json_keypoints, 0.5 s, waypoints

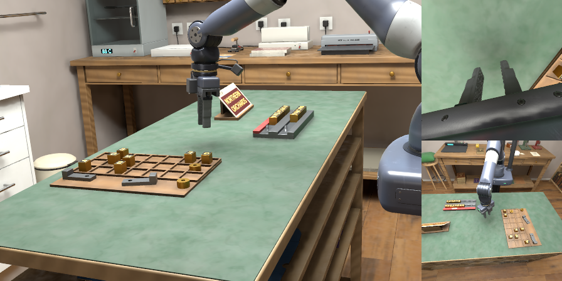R 647 -91 927, 5 6 -100, -70 72 1, 30. Base. Camera 13 1096 1243, 45 -86 -26, -89 -45 -6
{"arm": {"points": [640.9, -98.2, 1046.4, 664.6, -109.2, 926.6, 629.8, -73.2, 926.9]}, "base": [0.0, 0.0, 0.000]}

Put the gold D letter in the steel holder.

{"arm": {"points": [727.3, 58.6, 1043.2, 755.8, 39.8, 925.5, 745.0, 88.7, 925.7]}, "base": [-0.1, 0.1, 0.000]}
